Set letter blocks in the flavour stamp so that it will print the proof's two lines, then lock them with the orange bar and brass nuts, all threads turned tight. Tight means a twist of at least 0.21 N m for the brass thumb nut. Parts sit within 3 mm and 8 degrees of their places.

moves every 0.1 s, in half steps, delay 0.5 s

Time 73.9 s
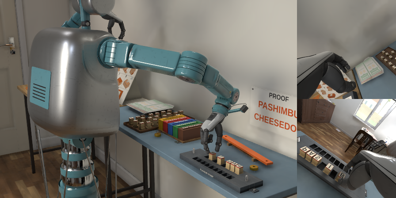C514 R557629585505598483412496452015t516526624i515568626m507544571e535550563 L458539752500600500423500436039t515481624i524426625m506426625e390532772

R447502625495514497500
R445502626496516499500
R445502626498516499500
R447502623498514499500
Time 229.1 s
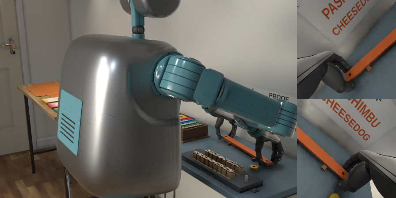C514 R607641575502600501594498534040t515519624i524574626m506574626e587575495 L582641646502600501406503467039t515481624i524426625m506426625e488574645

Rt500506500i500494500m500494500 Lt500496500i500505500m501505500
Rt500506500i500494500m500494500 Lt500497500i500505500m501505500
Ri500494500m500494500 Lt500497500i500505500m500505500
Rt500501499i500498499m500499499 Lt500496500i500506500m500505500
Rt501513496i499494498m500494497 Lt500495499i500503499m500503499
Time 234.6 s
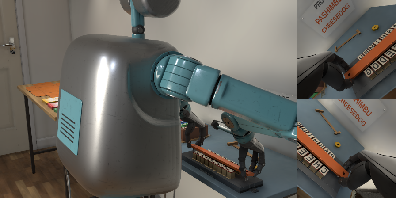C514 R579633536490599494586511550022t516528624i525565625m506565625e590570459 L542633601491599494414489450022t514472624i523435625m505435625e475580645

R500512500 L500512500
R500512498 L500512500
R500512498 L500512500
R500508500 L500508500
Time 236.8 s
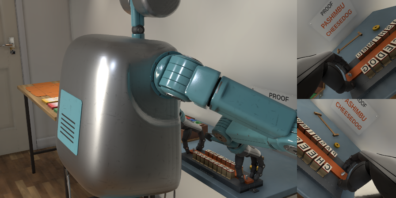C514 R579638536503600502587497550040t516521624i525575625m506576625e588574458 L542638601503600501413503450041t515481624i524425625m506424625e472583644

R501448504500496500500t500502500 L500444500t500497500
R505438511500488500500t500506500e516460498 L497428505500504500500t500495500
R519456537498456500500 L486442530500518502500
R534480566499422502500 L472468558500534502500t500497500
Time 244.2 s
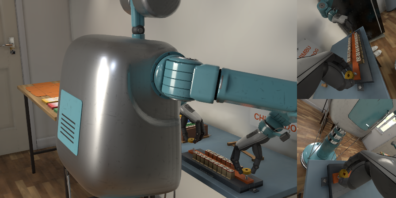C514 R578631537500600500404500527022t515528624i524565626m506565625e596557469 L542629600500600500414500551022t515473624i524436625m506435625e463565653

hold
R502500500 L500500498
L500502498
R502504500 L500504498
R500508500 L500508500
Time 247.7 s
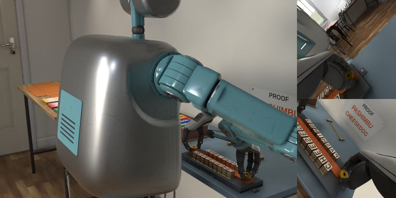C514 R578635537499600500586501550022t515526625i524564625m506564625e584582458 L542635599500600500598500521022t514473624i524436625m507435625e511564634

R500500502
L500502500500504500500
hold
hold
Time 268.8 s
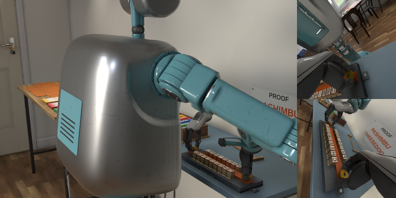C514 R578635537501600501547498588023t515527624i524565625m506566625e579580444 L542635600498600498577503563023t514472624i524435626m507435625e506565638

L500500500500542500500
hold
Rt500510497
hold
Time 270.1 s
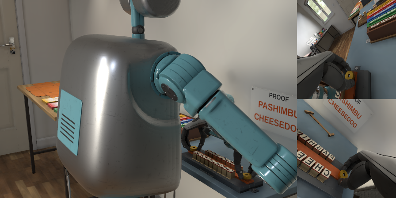C514 R578635537503600501589497545026t515525625i524565626m506566624e575592454 L542635600497600501597503475025t514475624i524434625m507434625e517560629

R500496498502410501500i500502500 L500496500498412500500e442502542
R500496500503416503500m500501501e535434517 L500496500500418500500m500499500
R502496501503422503500m500501501e541430534 L498498500500424500500
R507496503502426501500 L499500502500426500500
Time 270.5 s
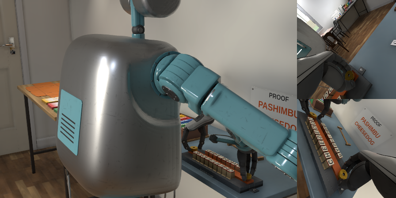C514 R578634536502600501531498595033t515522625i524569626m506570624e580576442 L542635600498600499585502552033t514478624i524430625m507430625e509563637

R506500501500424500500 L499500502500424500500
R502500500500418500500 L498498500500418498500
R499498502500412502500 L498498499498412499500e423488530
R499498502500412502500 L498498500498410499500
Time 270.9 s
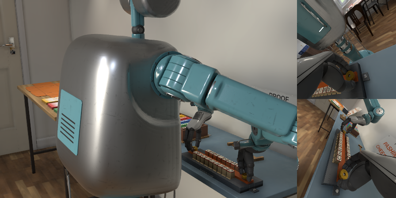C514 R578634536499600502480498598034t515522624i524571626m506571625e587563444 L542634600498600498548502588034t515478624i524429625m507429625e497563645

R500498502502412500500e516508576 L500500502500412500500
R500500502502414500500 L500500500500414500500
R500502502500420500500 L499500496498420500500e450500508
R500502502498426499500 L497500497498426500500e446530498
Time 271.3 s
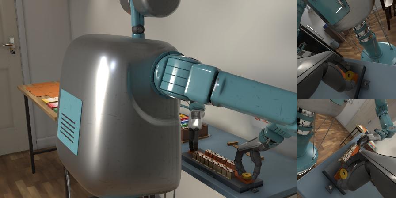C514 R579634536498600501429498571034t515522624i524571626m506571625e591562455 L542634600500600498491502600034t515478624i524429625m507429625e482562651

R500502500500426498500 L497500497500426500500e444554490
R500502500500420500500 L500502500500418500500e448570479
R500504500500414500500 L502502501500410498500
R499504502500406498500e492490578 L502502501501402498500
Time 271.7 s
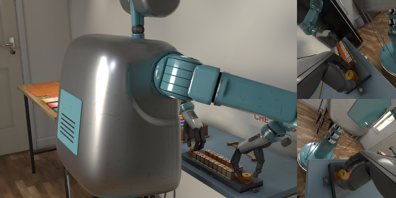C514 R579634537497600501401497511034t515522624i524571626m506571625e594564470 L541634600501600498431502572034t515478624i524429625m507429625e470559654

R499504502500396498500 L502502500501392498500
R500500502500390500500t500504500i500495500m500496500 L504502501501386498500t500496500i500504500m500504500
R498500500500398500500t500505500i500494500m500495500e491484551 L504502501502394500500t500495500i500505500m500505500
R498500499500420500500i500494500m500495500 L502502500502416500500t500495500i500505500
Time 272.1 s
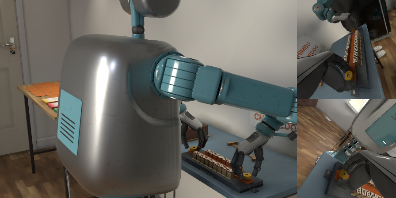C514 R579634537497600500408497461034t515522624i524571626m506571625e594564485 L541634599501600499404502529034t515478624i524429625m507429625e460572650

R500500498500456500500t500504500i500494500m500499500 L500502498502454500500t500496500i500505500m500505500
Rt500501500i499498500m500499500 Lt500501500i500501500m500505500
Rt500505499i499497499m500497499 L502502500t501499500i500501500m499501500
Rt500509497i499496498m500495498 Lt501494499i499503499m499501499
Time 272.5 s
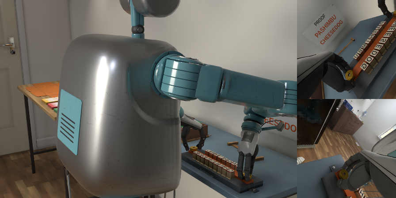C514 R578635537499600498467498406027t516526624i524567626m506568626e591561498 L542635600503600501415503448027t515474624i524432625m507432625e466589640

R498500500500502500500t500507498i499497498m500496498 Lt501491498i499504499m499501499
R498500500500526500500t500508498i499495499m500495499 L500502500500522502500m500502499
R498500500500558500500 L500502500500554502500t501492498i500504499m500503499
R498500500500588500500 L500500500500582500500i500505499m500504499e456430558
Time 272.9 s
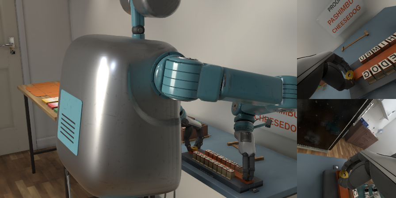C514 R578635537499600498479498402025t516526625i524565626m506567626e591560500 L542635600503600502422503437025t515475625i524434626m507435626e469594636

R500500500500608500500t500509498e510512444 L500500500498600500500t501491498
R500500500500616500500t500510498i499494499m499495498 L498502500498606500500t501490498i499506499m500504499
R500500500500614500500t500511498m499494498e510508420 L498502500498604500500t501489498
R500500502500604500500i499494498 L498502499498596500500
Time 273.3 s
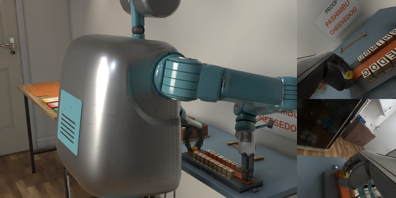C514 R578635537499600498460498408023t516527624i524565626m507566626e592561498 L542635600502600502412503452023t515473624i524434625m506435625e467591639

R500500502500594500500 L500502500498586500500t500490498m500505498
R500500502502586500500e500500420 L500502500498580500500i499506498e539454516
R500500502502584500500 L500502500500578500500
R500500502502584500500 L500502500500578500500
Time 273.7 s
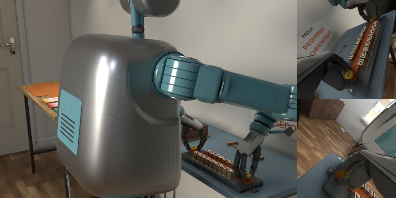C514 R578635536498600499404497474023t516528624i524565626m506566626e594564484 L542635600502600500405502531022t515472624i524434626m506435625e460574649

R500500502502586500500 L500500500500580500500t501491498
R502502501502586500500e487486429 L500500500498580500500t501490498
R502502501500586498500 L500500500498580500500
R504502501500584498500 L500500498500580500500t501490497
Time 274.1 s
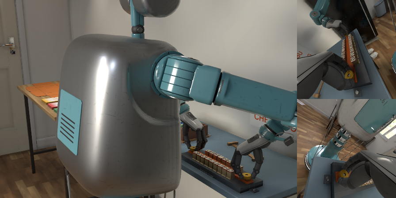C514 R578635536498600500407498536023t516528624i524565625m506566626e594564467 L542635600502600498437502577022t514472624i524434625m506435625e467564653

R502502501502580500500t498510497e481498453 L500500498500576500500t501493498i499505499m501503499
R502502501502576500500e471526455 L498500500500572502500i499504499
R500502502500576498500e461554458 L498500500502570501500t501491498i499505499m500504499
R502502501500582498500e453576466 L498502500502576500500t501490498
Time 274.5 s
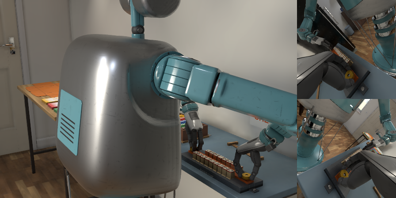C514 R578635536499600501445498584023t516528625i524565625m506566626e591562452 L542635600501600497489503599022t514472625i524434625m506435625e478566651

R504502499500592498500 L500502500500584500500t502489498
R506502499500600498500 L500502500500592500500e573490460
R506502501499612496500 L498500500502600500500t502489497e574480456
R504500499499614496500 L498500500502606500500
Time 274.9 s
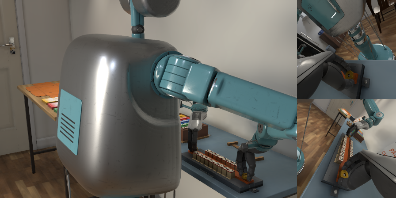C514 R577635537499600502491498600023t515527624i524564625m506566626e585566443 L542635600499600497534503594023t514473624i523435625m506435625e491567646

R504500499501604498500 L498502500502610501500e557486456
R503500497500580498500 L500502500502606501500
R503500497500544498500 L500500500502594500500e536478471
R501500498498514499500 L498500500500572500500e528468481
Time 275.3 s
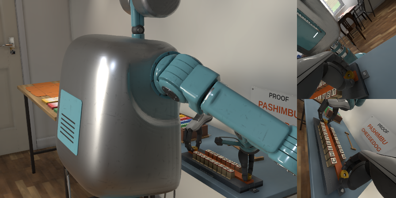C514 R578635537501600502566498575023t515527624i524564625m506565625e578582444 L542635600498600498589502545023t514473624i523435625m506435625e506565638

L498500500500538500500
hold
hold
R500500500500500500500
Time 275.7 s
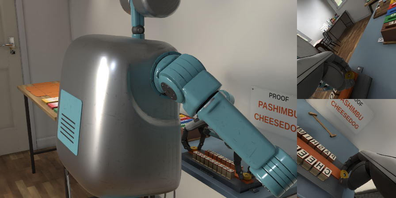C514 R578635537502600502593497538023t515527624i524564625m506565625e572595455 L542635599497600500598503483022t514473624i523435625m506435625e516562630

hold
hold
hold
R500500500500500500500
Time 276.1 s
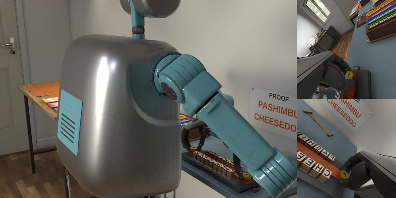C514 R578635537502600502593497537023t515527624i524564625m506565625e572596456 L542635599497600501594503466023t515473624i523435625m506436625e518559629

Lt500489498
Rt501511497i499496499
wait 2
R502500500498494500500t501506499i500498500m500497499 L498502500500496500500t500493498i500502499m500502499
R501500498496484499500t500501500i500499500m500499500 L498502500500488500500t500499500i500501500m500501500
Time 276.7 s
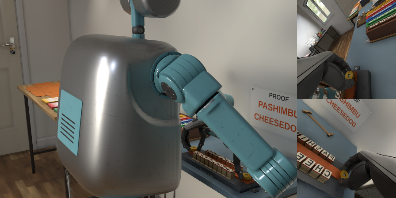C514 R578635537502600503593497535023t514527624i524564625m506565625e572596456 L542635599497600501594503466023t515473624i523435625m506436625e518559629

R501500498496456499500t499499500i500501500m500501500 L500502502500460498500t500501500i500499500m500499500
R501500496498428500500t499499500i500502500m500502500 L500500502500428498500t500501500i500498500m500498500
R499498496498402500500t499499500i500502500m500503500 L500500502500400500500t501502500i500497500m500497500e466514531
R498498499500386502500t499498500i500503500m500504500 L500500502500388500500t501502500i500497500m500497500
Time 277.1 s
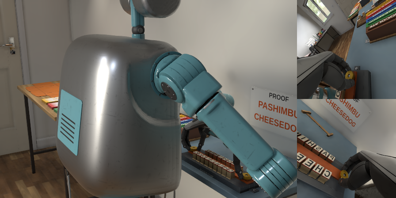C514 R578635537502600502593497536023t515526624i524564625m506565625e572596456 L542635600497600501594503466023t514474625i523435625m506436625e518559629

R498496499500390502500t499497500i500503500m500504500 L500498502500392500500t501503500i500495500m500495500
R500496498500402502500t500498500i499503499 L500498502500402500500t501502500e443504546
R500496500500408502500e539432507 L500498500500410500500
R500498502502414501500m500501500e545428526 L500496500500418498500
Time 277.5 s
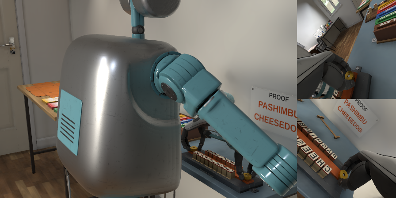C514 R578635536502600501575497566027t515524624i524566626m506566626e576586446 L542635600497600500600503501027t514476625i524434625m506434625e514562633

R502496501502420501500i500501500e542438537 L498496500498422499500t500499500
R504498501500422502500 L496498501498420500500
R502498501500416502500 L499500502500414500500
R500498502500410502500 L500500500500410500500
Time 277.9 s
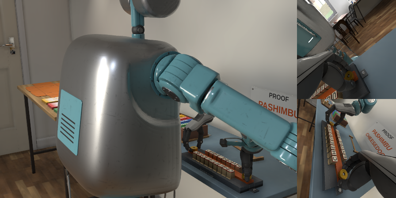C514 R578635536501600501510499599033t514522624i524570625m506571626e583571441 L542635600498600499572503569034t515478625i524429625m506429625e502563642

R501498504502408501500 L498500500500410500500e424488526
R501498504502410500500 L498500500500412498500
R500500502500412500500 L498500500500412498500
R500502500500418500500e512500579 L498500499498418500500
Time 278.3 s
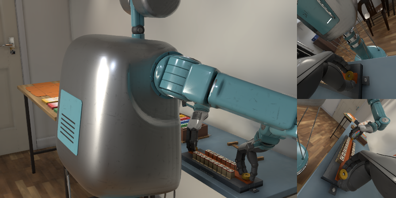C514 R579634536499600502447498585034t515522624i524571625m506571626e589563449 L542634600499600498513502599034t515478625i524429625m506428625e487562649

R500502500500424500500 L499498496498424500500e451512503
R500502500500426498500 L499500496498426500500e447546492
R499502502500424498500 L500502498500422500500e444570482
R500502502500416498500 L500502502500414500500
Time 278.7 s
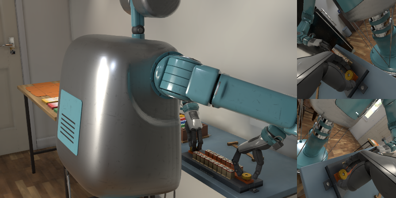C514 R579634537497600501406497535034t515522624i524571625m506571626e593566465 L541635600501600499451502587034t515477625i524429625m506428625e473560654

R500504502500410498500 L502502501501406498500
R498504500500398500500e491492576 L504502501501394498500
R498502500500390500500t500503500i500499501m500497500 L504502499501384498500t500497500i500502500m500502500
R500500500498396499500t500506500i500496501m500494500 L502502501501390498500t500494500i500505500m500505500
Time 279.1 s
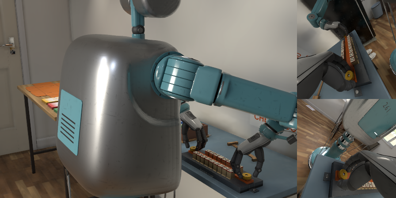C514 R578634537497600500402497480034t515522624i524571625m506571626e594565480 L541634599501600498413502549034t515477625i524429625m506428625e463567652

R500500500500412498500e494468546 L502502500502408500500
R498500500500444500500t500505500i500493500m500494500 L502502500502442501500t500494500i500505500m500505500
Rt501500500i500493500m501500500 Lt500500499i500501500m500505500
Rt500501500i500497499m501498499 Lm500505500
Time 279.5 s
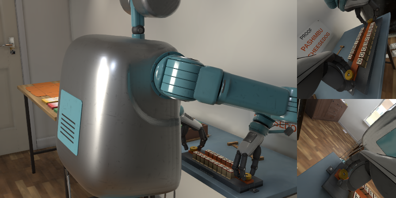C514 R578635537498600499440498420034t515522624i524571625m506571626e592564494 L541635600502600500403502477033t515477625i524429625m506429625e463583645

Rt500506498i500497498m500497498 L500502500500500500500t501497499i500502500m501500500
Rt500510498i499496498m500494498 Lt502492499i500504499m500500499
Rt501510498 Lt502489498i499505499m500502499
Rt500507498m500495498 Lm500503499
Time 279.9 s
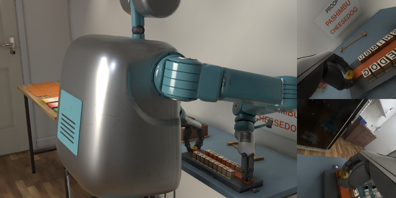C514 R578635537499600497479497402025t515527625i524566626m506566626e591560501 L541635600502600501422503438024t514473625i524433626m506434625e470594636

Lm500503499
L502500500
hold
hold
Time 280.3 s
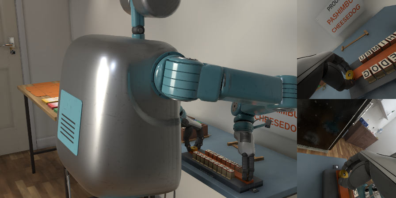C514 R578635537499600497478497402023t515528624i524565625m507566626e591560501 L541635600502600501422503437023t514472624i524433626m506435625e470594636

R500500500500534500500e504500489 L502500500500532500500t502490498i500505499m500503499
R500500500500570500500 L502500500500566500500t502489497i499506498m500504498
R500500500500598500500 L501500498500590500500t502488497
R500500500500610500500e512512438 L501500498500602500500
R500500500500614500500 L500500498498606500500t501492498i500504499m500502499
R502500500500612500500 L498500499498604500500t502490498i500505499m500503499
R502500500500602500500e506504412 L499500496498594500500t502489498m500504499e517432529
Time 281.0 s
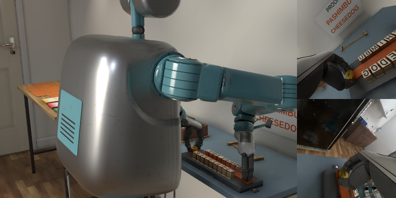C514 R578635537499600498456497410023t515527624i524565625m507566625e592561498 L542635600502600501410503456022t514472624i524434625m506435625e466589641

R500498500502590500500t502509498 L499500496498584500500i499506499
R500500500502584500500i499495499m500495499 L500500498498578500500
R500500500500584500500t502511498m500494499e494496421 L500500498498578500500m500505498
R500500500500584500500t501507499i499496499m500496499 L500500498498578500500i499507498
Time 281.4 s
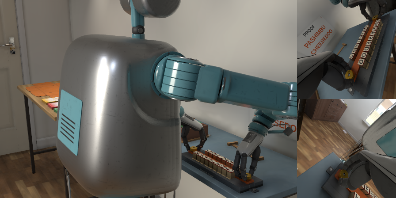C514 R578635537498600499405497470023t515527624i524565625m507566625e594564483 L542635600502600500404502528023t514472624i524433625m506434625e460573650

R500500500500586500500t501508499 L497500497498580500500
R500500500502586500500t501507498e486486429 L497500497500580500500
R502500500502584500500t501509498m499495498 L497500497500578500500
R502500500500582500500t501510498i499495499 L497500497500576502500
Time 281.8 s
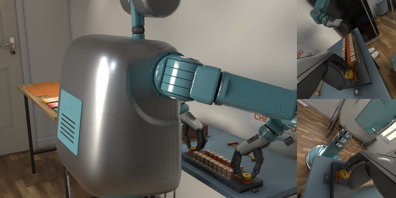C514 R578635537498600501403498525023t515528624i524565626m507566625e594563466 L542635600502600499430502571022t514471624i524433626m506435625e468564653

R500500500500578500500i499494499m499494498e484500457 L497500497500574502500
R498500500502574500500i499494498e473530457 L498500499500570502500
R498500500502574501500t500507498i499495499m500496499e461558458 L496500499500570502500
R500500500500582500500i500496499e455574465 L496500499500574500500
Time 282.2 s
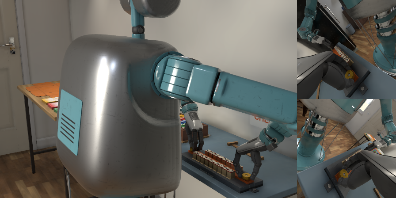C514 R578635537499600502442498581023t516528624i524566626m507566626e591560452 L542635600501600497485503599022t514472625i524434625m506435625e479566651

R502500500500590500500t501509498 L496500499500582500500e566494466
R502500501500598498500t502510497i499495498m500495498 L496500499502590501500
R502500501500608498500t502511497 L496500499502600501500e574482456
R502500501501614498500 L496500501502608501500
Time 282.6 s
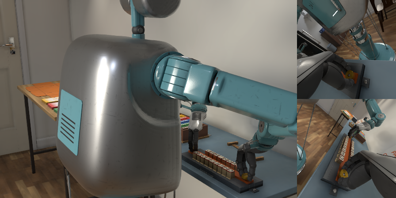C514 R578635537500600502485498599022t515528625i524565625m506565625e586565443 L542635600499600497529503596022t514472625i524434625m506435625e492567646

R502498501501604498500i499495499 L496500501502610501500t503487497i500504499m500503499
R502498500500580498500 L496500501502606500500e545484463
R502498500500542498500 L498500500502596500500
R502498500500514498500 L499500502502574501500e530468479
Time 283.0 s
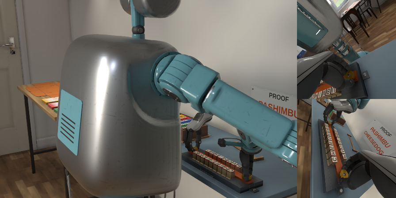C514 R578635537501600501557498582022t515528624i524565625m506565625e579581444 L542635599498600498584503554022t514473625i524435625m506436624e506566638

L499500502502538501500
L499498504502512500500
hold
hold
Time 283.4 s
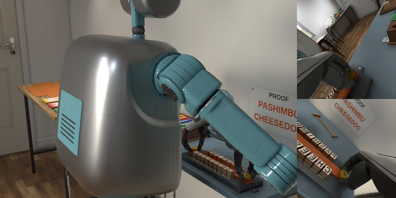C514 R578635537502600501592498539022t515527624i524565625m506565625e574594456 L542635599498600499600502491022t515473625i524434625m506436625e516562630

L500500500500500500500
hold
hold
hold
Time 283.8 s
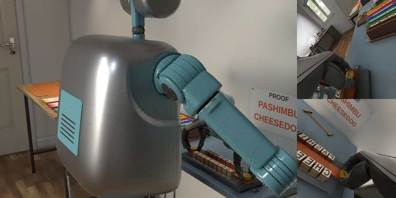C514 R578635537503600501593497537022t516527624i524565625m506565625e574594456 L542635599497600500594503466022t515473625i524434625m506436625e518559629

L500500500
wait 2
Lt500488497i499506499
hold
R502498500500496500500t500506498i499497499m500498499 L499500502500498500500t500493498i499503499m500502499
R502500500500494500500t500501500i500499500m500499500 L499500502502496500500t500499500i500501500m500501500
R502500500498478500500t500499500i500501500m500501500 L499500504502480500500t501501500i500499500m500499500
R502498500498448500500t500499500i500502500m500502500 L499500504500450500500t501501500i500498500m500498500
R500498498500418500500t500499500i500503500m500503500 L501500504500420500500t501501500i500497500m500497500
